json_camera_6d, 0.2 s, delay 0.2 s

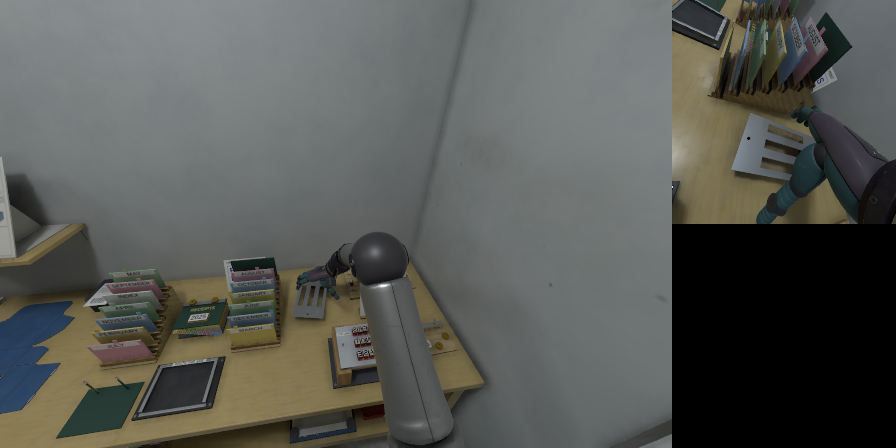R -72 268 860, -2 87 50, -95 -17 26, 96, tips 15 -32 111, 21 126 111, 4 126 112, -13 126 108, -30 122 87. Base. Camera 785, 0 -84 -54
{"arm": {"position": [-0.072, 0.268, 0.860], "rotation": [-0.309, 0.472, -0.826, -0.951, -0.170, 0.259], "gripper": 0.096, "thumb": [0.015, -0.032, 0.111], "index": [0.021, 0.126, 0.111], "middle": [0.004, 0.126, 0.112], "ring": [-0.013, 0.126, 0.108], "little": [-0.030, 0.122, 0.087]}, "base": [0.000, 0.000, 0.000]}

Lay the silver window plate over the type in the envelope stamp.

{"arm": {"position": [-0.102, 0.276, 0.915], "rotation": [-0.070, 0.509, -0.858, -0.998, -0.033, 0.062], "gripper": 0.096, "thumb": [0.015, -0.032, 0.111], "index": [0.021, 0.125, 0.111], "middle": [0.004, 0.126, 0.112], "ring": [-0.012, 0.126, 0.108], "little": [-0.030, 0.123, 0.087]}, "base": [0.000, 0.000, 0.000]}
